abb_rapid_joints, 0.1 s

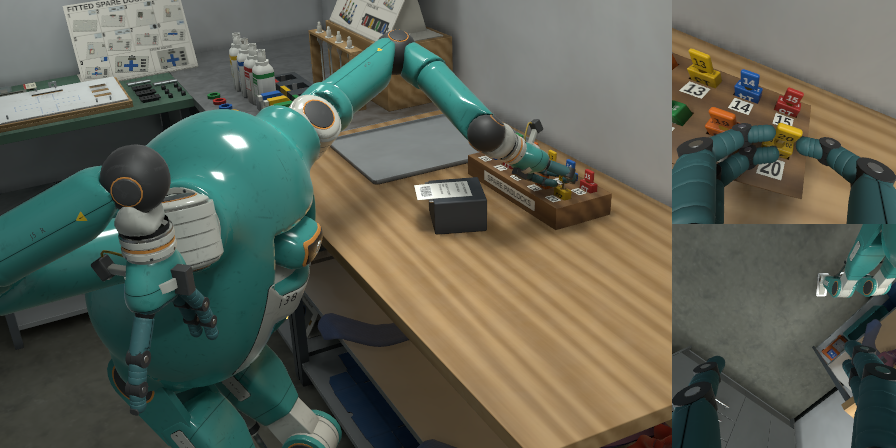R joints 127 145 -68 128 122 -116 -72, 202 -464 254, 0 0 -100, 0 100 0, 126, tips 0 -75 146, 12 74 147, -12 74 147. L joints 75 104 -65 123 -144 72 33, 526 514 87, 57 54 -61, 79 -55 25, 17, tips 0 20 130, 12 -16 131, -12 -12 130. Torso joints 386. Base. Camera 712 -1125 818, -35 82 -45, 93 36 -8
T_ROB_R: MoveAbsJ [127.1,145.5,-67.7,128.4,121.8,-115.6,-72.2], vmax, fine, tool0;
T_ROB_R: g_MoveTo 126.1;
T_ROB_R: Set_thumb [0.0,-74.9,145.6];
T_ROB_R: Set_index [11.5,73.7,146.7];
T_ROB_R: Set_middle [-11.5,73.6,146.7];
T_ROB_L: MoveAbsJ [74.8,104.1,-64.9,123.2,-143.7,72.4,33.0], vmax, fine, tool0;
T_ROB_L: g_MoveTo 17.1;
T_ROB_L: Set_thumb [0.0,20.3,129.9];
T_ROB_L: Set_index [11.5,-16.1,131.2];
T_ROB_L: Set_middle [-11.5,-11.8,130.2];
Set_torso [386.4];
Set_base [0.0,0.0,0.0];

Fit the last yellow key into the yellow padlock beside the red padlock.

T_ROB_R: MoveAbsJ [127.1,145.4,-67.5,128.2,121.9,-115.7,-72.2], vmax, fine, tool0;
T_ROB_L: MoveAbsJ [81.7,104.6,-73.3,123.5,-144.4,70.8,34.0], vmax, fine, tool0;
T_ROB_L: g_MoveTo 1.6;
T_ROB_L: Set_thumb [0.0,17.6,128.5];
T_ROB_L: Set_index [11.5,-10.3,129.0];
T_ROB_L: Set_middle [-11.5,-11.7,130.3];
Set_torso [385.4];
